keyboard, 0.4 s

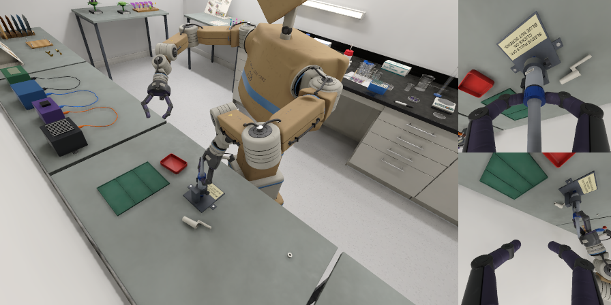R -242 529 758, 4 50 -87, 100 0 5, 46, tips 0 -32 146, 0 31 146. L -47 681 574, -36 93 -10, 29 1 -96, 25, tips 0 21 130, 0 -21 130. Base. Camera 808, 6 68 73, 100 -9 0

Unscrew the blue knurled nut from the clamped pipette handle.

L> d2 r1 s2 k1 q44 x15 thumb 0 14 10 index 0 -21 18
